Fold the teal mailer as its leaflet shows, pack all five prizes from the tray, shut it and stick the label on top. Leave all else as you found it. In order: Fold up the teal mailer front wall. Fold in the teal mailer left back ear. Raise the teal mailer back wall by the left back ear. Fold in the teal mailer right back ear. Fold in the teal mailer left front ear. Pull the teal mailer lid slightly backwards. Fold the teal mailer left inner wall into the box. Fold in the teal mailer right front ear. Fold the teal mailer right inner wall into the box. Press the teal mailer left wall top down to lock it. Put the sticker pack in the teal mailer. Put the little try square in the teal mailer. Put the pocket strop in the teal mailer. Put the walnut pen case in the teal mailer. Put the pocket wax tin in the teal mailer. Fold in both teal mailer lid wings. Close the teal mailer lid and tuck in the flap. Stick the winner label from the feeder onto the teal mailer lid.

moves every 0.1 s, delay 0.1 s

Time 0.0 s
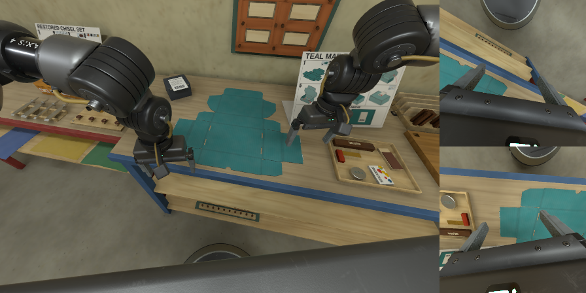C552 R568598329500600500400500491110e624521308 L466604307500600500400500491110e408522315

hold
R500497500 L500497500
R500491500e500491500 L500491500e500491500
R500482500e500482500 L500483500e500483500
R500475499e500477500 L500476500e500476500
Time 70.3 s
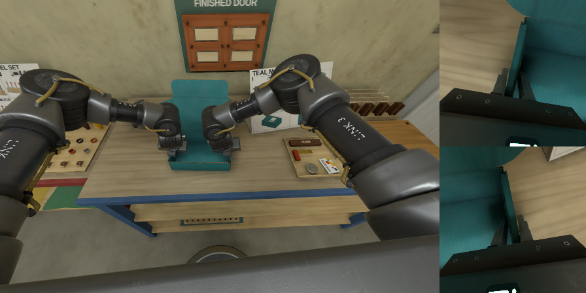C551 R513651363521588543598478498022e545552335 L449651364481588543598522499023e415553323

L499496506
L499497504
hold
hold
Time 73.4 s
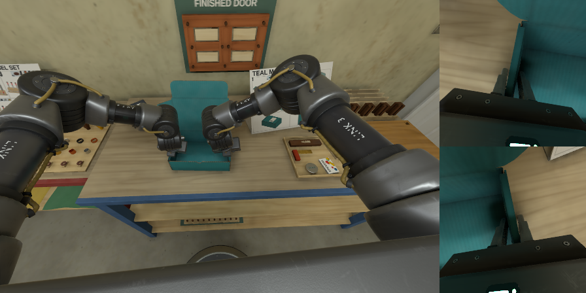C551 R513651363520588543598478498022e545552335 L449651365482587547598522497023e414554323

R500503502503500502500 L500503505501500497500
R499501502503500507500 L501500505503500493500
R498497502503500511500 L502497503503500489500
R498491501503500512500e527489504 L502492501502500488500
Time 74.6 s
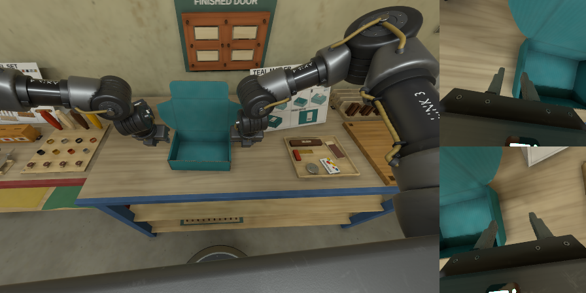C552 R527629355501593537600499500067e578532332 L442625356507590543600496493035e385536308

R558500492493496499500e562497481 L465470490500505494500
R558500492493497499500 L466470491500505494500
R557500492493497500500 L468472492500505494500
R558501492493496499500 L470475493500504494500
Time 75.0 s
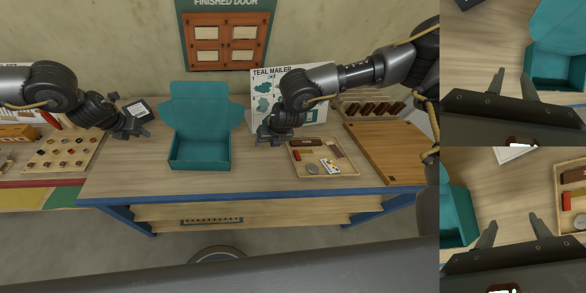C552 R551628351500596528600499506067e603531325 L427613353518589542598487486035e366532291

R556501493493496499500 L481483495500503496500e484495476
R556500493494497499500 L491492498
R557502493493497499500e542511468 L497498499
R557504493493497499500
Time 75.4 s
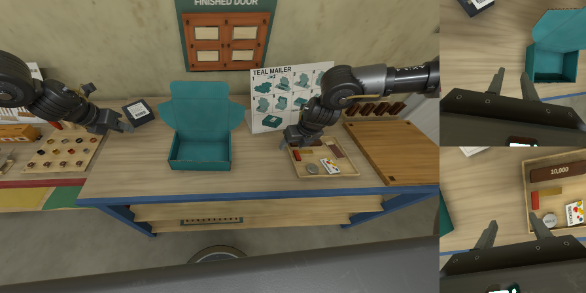C552 R575628348499598518599499512067e625533312 L419605351525588542597482481035e358531281

R556508493493497499500
R553511492494496499500
R550516493495496499500
R548519493495497499500
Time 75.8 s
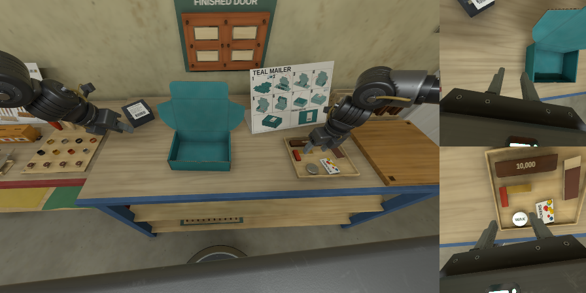C552 R600632344499600508598499518067e640539297 L418605350525588541597482482035e358531280

R546521494495498499500
R541519495495498499500
R527512496497498499500
R513505498
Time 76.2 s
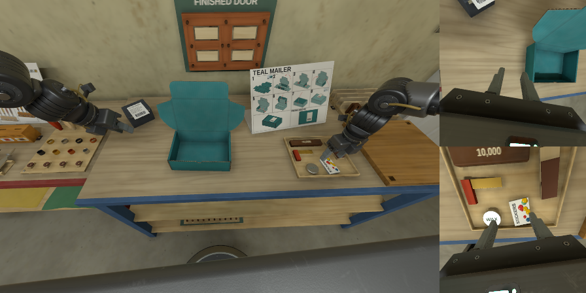C552 R616639342500600501598500521067e643543293 L418605350524588541597482482035e358531280

R504501500 L499500500
R501500500500500500500
hold
hold
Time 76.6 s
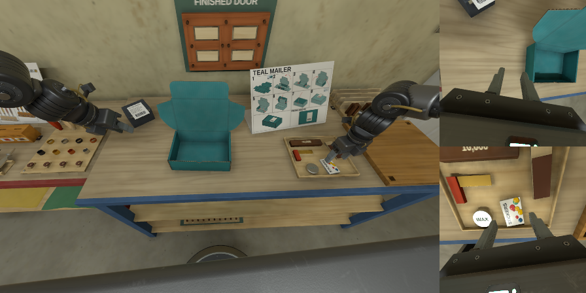C552 R620640342500600500598500522067e644544292 L418605350524588541597482482035e358531280

hold
hold
L500500499
R500499498 L500499498
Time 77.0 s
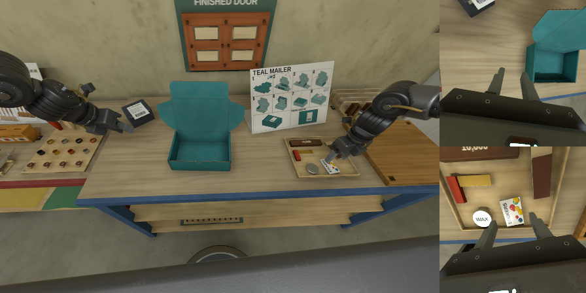C552 R620640341500600500598500522067e644544292 L418605350524588541597482482035e358531280

L500498498
hold
hold
hold
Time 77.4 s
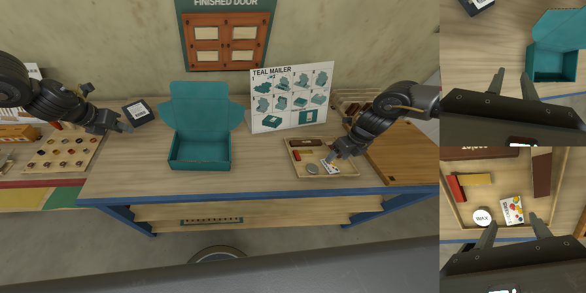C552 R620640341500600500598500522067e644544292 L418605350524588541597482482035e358531280

R500511500
R500521499500501500500
R501524499
R501521500
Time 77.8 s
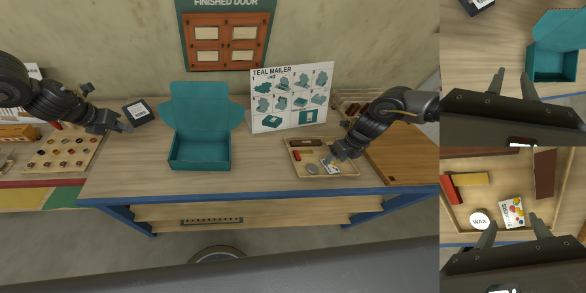C552 R620646341500600500598500521067e644546293 L418605350524588541597482482035e358531280

R500516500
R499511500500500500500
R499507500
R500504500
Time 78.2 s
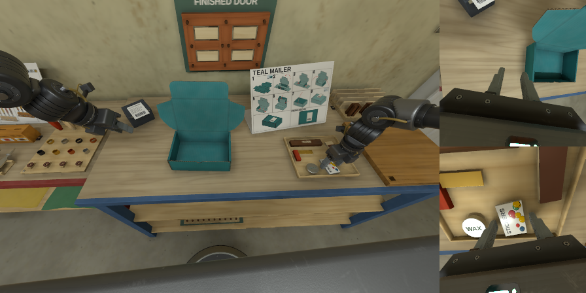C552 R620652341500600500598500521067e642549295 L418605350524588541597482482035e358531280

hold
hold
R500500499500500500472
hold
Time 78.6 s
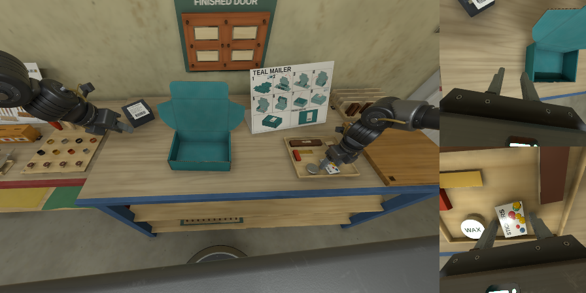C552 R620653341500600500598500521067e642550295 L418605350524588541597482482035e358531280

hold
hold
R500499500
R500494500
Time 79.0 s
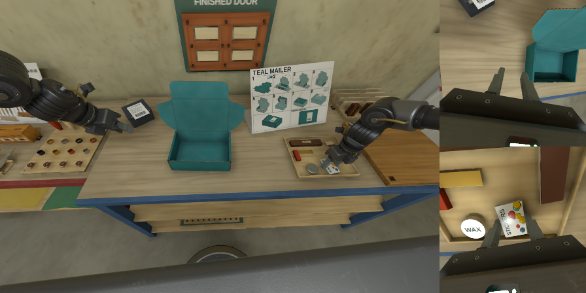C552 R620653341500600500598500521049e642550295 L418605350524588541597482482035e358531280

R500487500
R500480500
R500476500
R500483500
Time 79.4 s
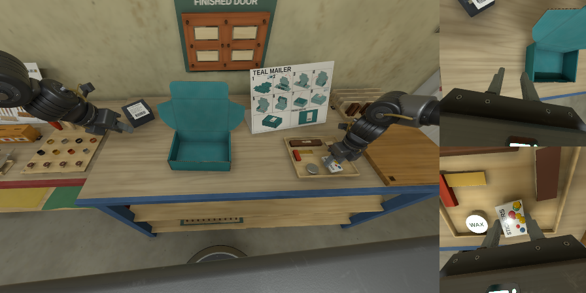C552 R620647341500600500598500521049e643548293 L418605350524588541597482482035e358531280

hold
hold
hold
hold
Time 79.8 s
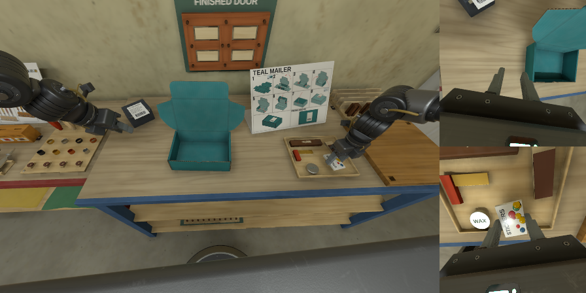C552 R620644341500600500598500521049e644546292 L418605350524588541597482482035e358531280

R479490501500501500500
R458481503500502500500
R448476505500503500500
R448476504499503500500
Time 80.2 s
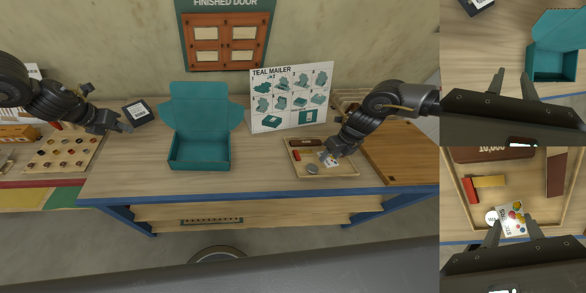C552 R609639342500600500598500519049e641544296 L418605350524588541597482482035e357531280

R448478504499503500500
R447480504500503500500e472486528
R447485504500503500500e468486529
R446489504500503500500
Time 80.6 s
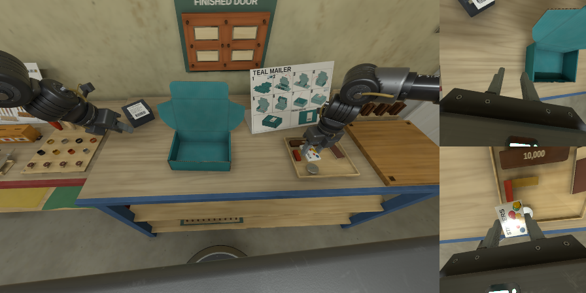C552 R588630344501600500599499515049e632539306 L418605350524588541597482482035e358531280

R444494504500503501500
R444498505500503501500 L500500500
R444500505500503500500
R445500505500503500500e453499526
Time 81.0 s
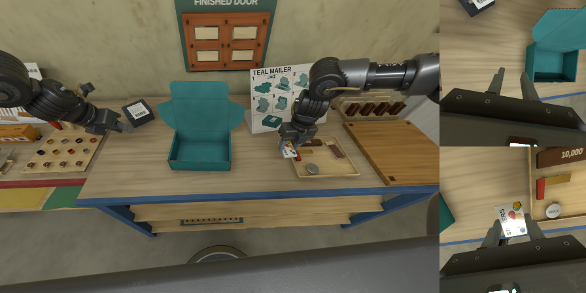C552 R562628346500600500600500509049e612537321 L419605350524588541597482482035e358531280

R444500504e449493523
R444500504500503501500e449489519
R445499504500503500500e450492516
R445499504500503500500e448500514
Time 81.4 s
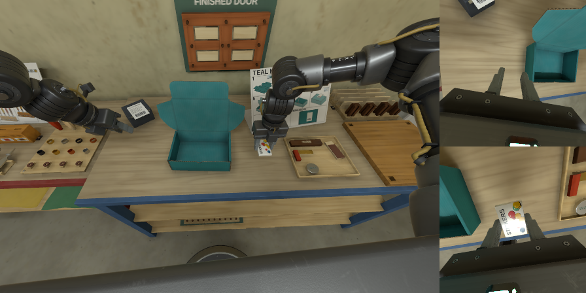C552 R539628348501600500600500505049e591534330 L419605350524588541597482482035e358531280

R444500504500503500500e450502511
R444500505500503501500e449503508
R445500504500503501500
R445500504501503500500
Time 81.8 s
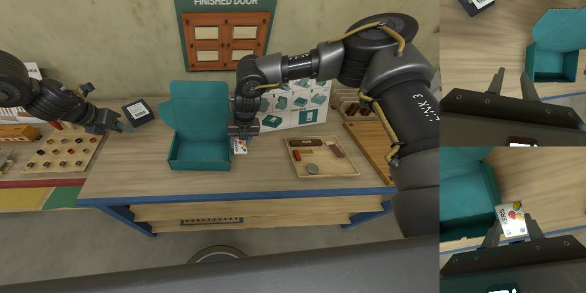C552 R518628350500600499600500501049e574534333 L419605350524588541597482482035e358530280

R447503504501503500500
R451506503
R469505502500502500500
hold
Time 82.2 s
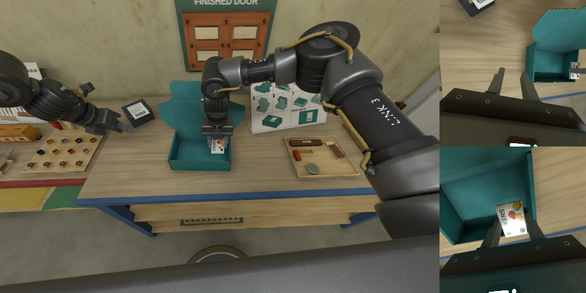C552 R497629351501600499600499498049e553537333 L419605350524588541597482482035e358530280

R500500501501500501500
hold
hold
R500518499500500500505
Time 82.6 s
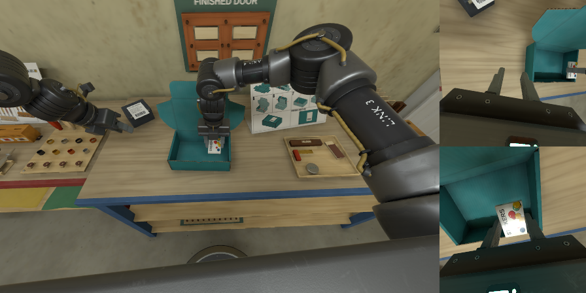C552 R496630352500600500600500497049e549538333 L418604350524588541597482482035e357530280

R500537499
R501548500
R501544500
R501534499
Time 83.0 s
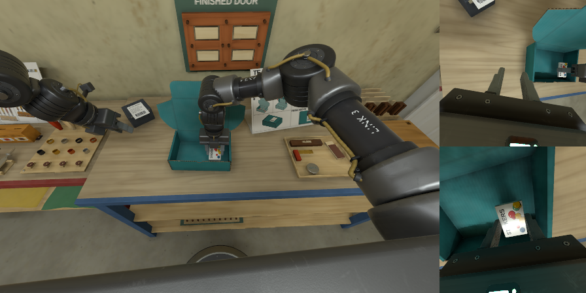C552 R496644351500600500600500497049e549547334 L419605350524588541597482482035e358530280

R500521500
R500511500
R500506500500500500510
R501502500500500500508e498497500
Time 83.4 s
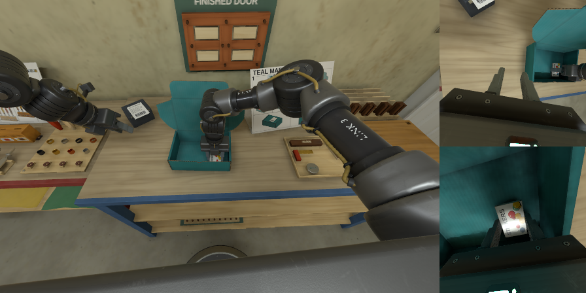C552 R496653351500600500600500497049e547555334 L419605350524588541597482482035e358530280

R501500500e499496500
hold
hold
hold
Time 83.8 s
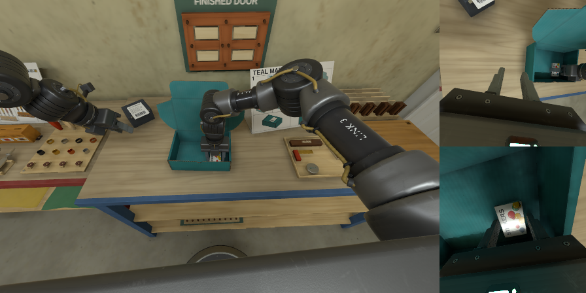C552 R496653351500600500600500497057e547554334 L419605350524588541597482482035e358531280

hold
R500480500
R500460500
R500449500
R504453499499502500518
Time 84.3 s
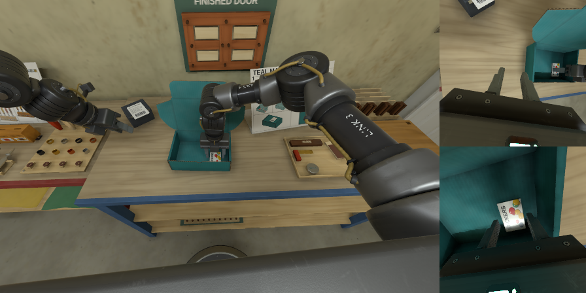C552 R496645351500600500600500497057e548548333 L419605350524588541597482482035e358530280

R520462500498509501500
R537475501497517502500
R549487502496522503500
R553494502496524504500
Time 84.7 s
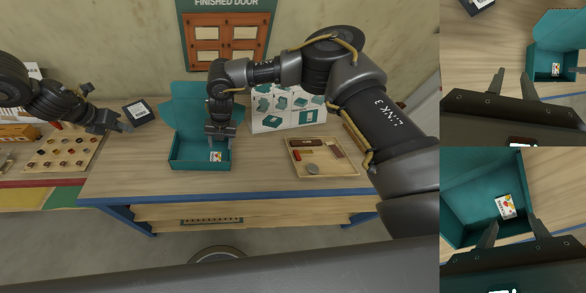C552 R504629352498600499599501485071e560538334 L419605350525588541597482482035e358531280

R553499501496524504500e561501495
R552500501496523503500e556503492
R552499501496523503500e557504488
R552500502496524503500
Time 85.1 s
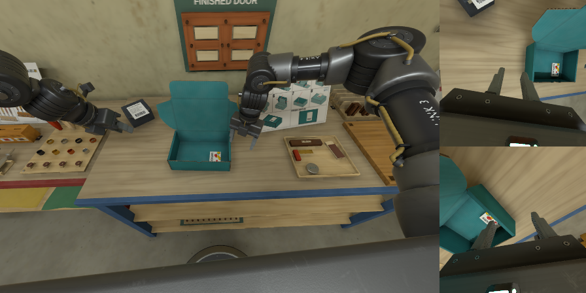C552 R525628352492600495588505452075e584539332 L418605350524588541597482482035e358530280

R553500502496524503500
R553500502496524503500
R552501502496523503500
R551504502496523503500
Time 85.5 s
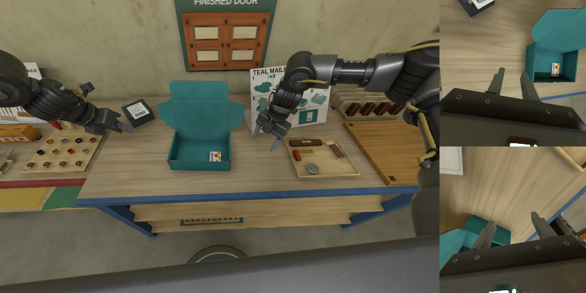C552 R547628353485599494566505425075e607542325 L418604350524588541597482482035e358530280

R550508502497523503500
R547513502497522503500e534509476
R546517503497521503500
R544519503497520503500
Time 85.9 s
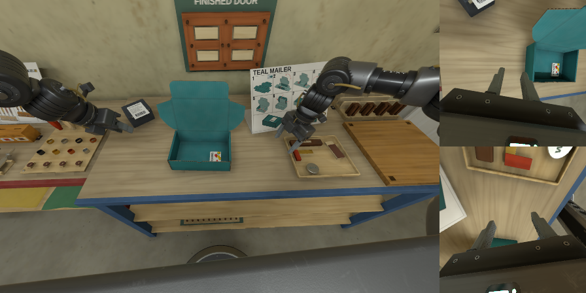C552 R568631353478597495537504407075e624546314 L419605350524588541597482482035e358530280

R542519502497519503500
R537516502498517502500
R525511501499511501500
R512506500499505500500
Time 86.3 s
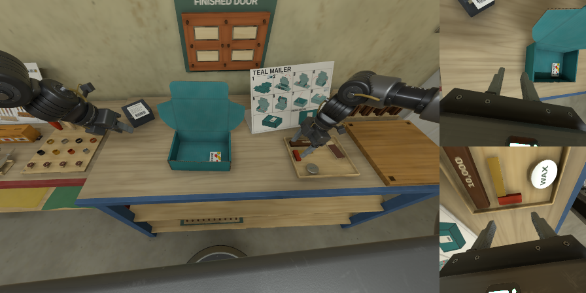C552 R586639354473596498511501401075e633551306 L418605350524588541597482482035e358531280

R504502500500502500500
R500500500
hold
hold
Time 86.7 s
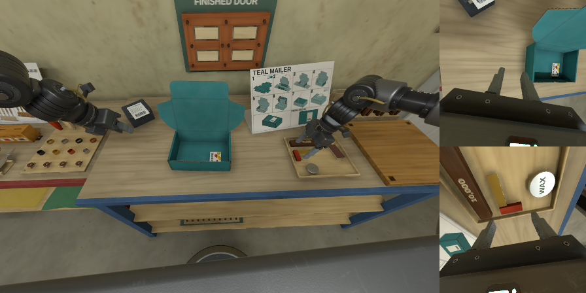C552 R589640354473596498506500400075e635552304 L419605350524588541597482482035e358531280

hold
R499509501500499500496
R499519501
R499523500
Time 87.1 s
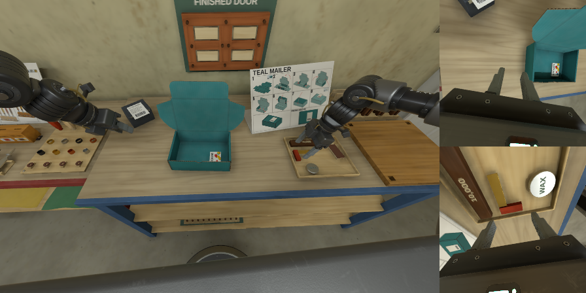C552 R589641355472596499506500400074e634553305 L419605350524588541597482482035e358531280

R500520500
R500516499
R500511500
R500507500
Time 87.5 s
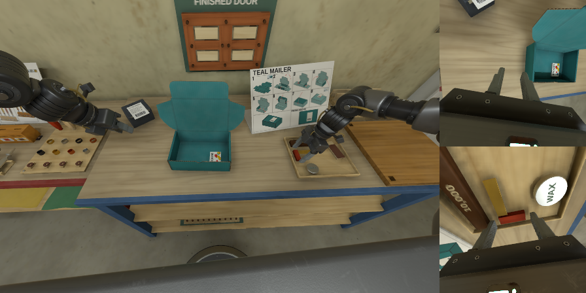C552 R589650355473596498507500400071e633557306 L418605350524588541597482482035e358531280

R500504500
hold
hold
R500499500500500500476
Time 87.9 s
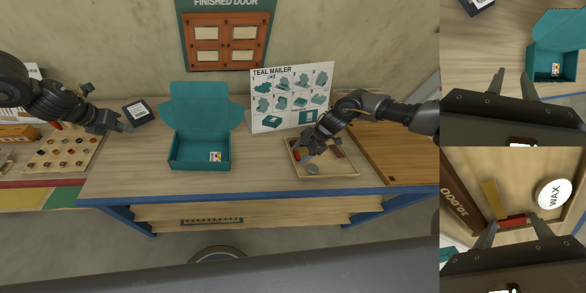C552 R589652355473596498507500400071e633559306 L419605350524588541597482482035e358531280

hold
hold
hold
hold
hold
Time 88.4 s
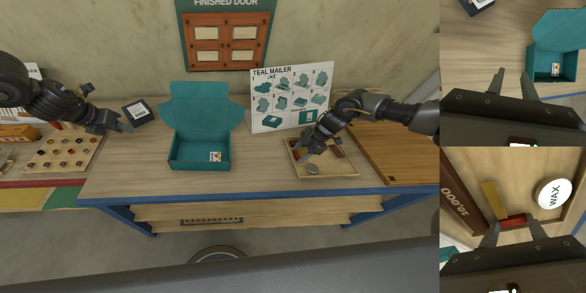C552 R589652355473596498507500400055e633559306 L419605350524588541597482482035e358531280

hold
R500494500
R500488500e501489500
R500480499e503485499
R500476499e504487497
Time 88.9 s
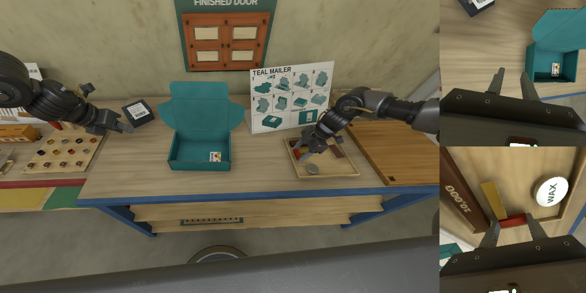C552 R589648355473596498507500400055e633555306 L418605350524588541597482482035e358531280

R500483499
R500492501
hold
hold
